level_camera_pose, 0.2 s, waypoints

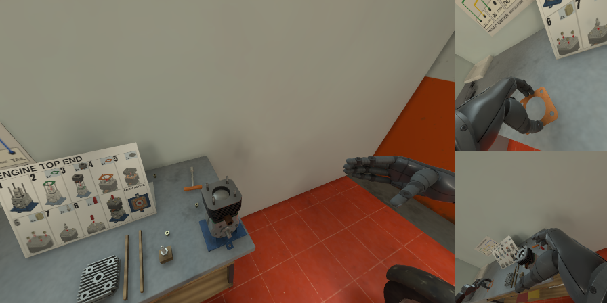R 304 267 254, -97 18 -14, -14 6 99, 96, tips 15 -12 123, 21 106 124, 4 106 125, -13 107 122, -28 104 102. L -642 570 60, 0 100 0, 80 0 -60, 64, tips 14 -6 125, 23 -84 126, 6 -87 125, -10 -43 56, -22 -42 51. Base. Camera 639, 0 60 80, 100 0 0
R576567313403518486486506599096t500500500i500500500m500500500r500500500l500500500 L339642265500600500580500440064t500500500i500500500m500500500r500500500l500500500 B500500500

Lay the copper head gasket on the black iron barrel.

R576567314403518485486506599096 L345624276501600501580499440050t501483499i499506500m500507499l501501501
